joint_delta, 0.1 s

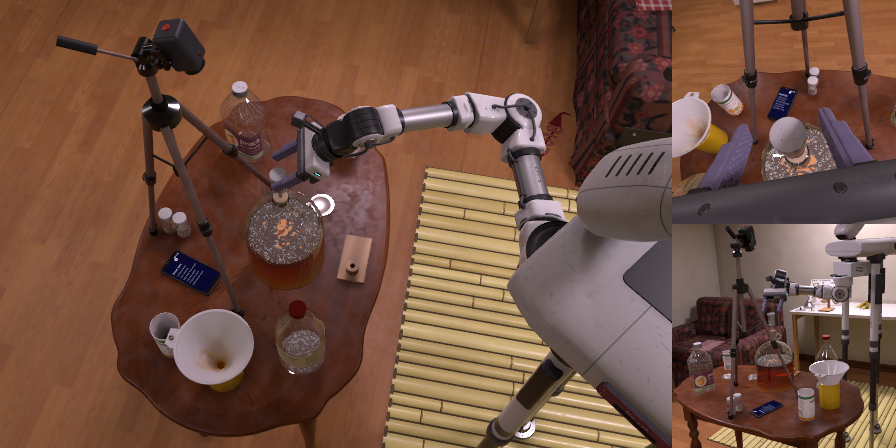R joints 42 93 -71 113 -99 60 24, 774 231 394, 49 59 -64, 78 -63 1, 66. Torso joints 668. Base. Camera 47 707 1639, 38 -33 -86, -66 -75 0

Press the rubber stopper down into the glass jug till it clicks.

R508476470519465481508500 B500500500
